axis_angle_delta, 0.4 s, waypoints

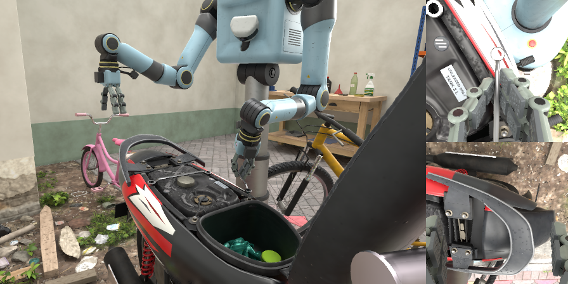R 515 -242 926, 0 0 -100, 0 -100 0, 104. L 275 162 752, -19 -36 -91, -84 55 -5, 6. Camera 946 731 1057, -68 -70 -22, -72 69 3

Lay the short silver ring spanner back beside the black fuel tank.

right position: 0.0 0.0 0.0
left position: 14.0 -1.9 0.8; rotation: -0.19 0.20 0.96 19.3; gripper: 0.0
